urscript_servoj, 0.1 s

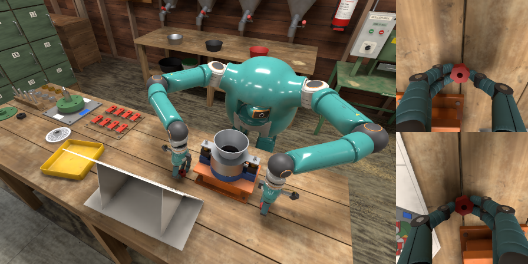R joints 112 61 -80 90 96 -85 -126, 566 -176 21, -1 -1 -100, -100 -1 1, 24, tips 0 -19 144, 12 23 146, -12 22 146. L joints 114 61 -83 90 -83 83 54, 566 174 21, 0 0 -100, 100 0 0, 24, tips 0 19 144, 12 -23 146, -12 -22 146. Torso joints 371. Base. Camera 1025 134 726, -68 -34 -66, -44 90 -1
servoj([1.9561, 1.0577, -1.3955, 1.5672, 1.6723, -1.4849, -2.2070]) # right
rq_move(206) # right
set_thumb([0.000, -0.019, 0.144]) # right
set_index([0.012, 0.023, 0.146]) # right
set_middle([-0.012, 0.022, 0.146]) # right
servoj([1.9886, 1.0607, -1.4464, 1.5737, -1.4498, 1.4489, 0.9469]) # left
rq_move(206) # left
set_thumb([0.000, 0.019, 0.144]) # left
set_index([0.012, -0.023, 0.146]) # left
set_middle([-0.012, -0.022, 0.146]) # left
set_torso([0.371])
set_base([0.000, 0.000, 0.0000])

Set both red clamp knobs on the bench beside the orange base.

servoj([1.9566, 1.0577, -1.3952, 1.5673, 1.6724, -1.4857, -2.2061]) # right
rq_move(233) # right
set_thumb([0.000, -0.018, 0.144]) # right
set_index([0.012, 0.022, 0.146]) # right
set_middle([-0.012, 0.021, 0.146]) # right
servoj([1.9887, 1.0612, -1.4457, 1.5742, -1.4500, 1.4494, 0.9385]) # left
rq_move(234) # left
set_thumb([0.000, 0.018, 0.144]) # left
set_index([0.012, -0.022, 0.146]) # left
set_middle([-0.012, -0.021, 0.146]) # left
set_base([0.000, 0.000, -0.0003])
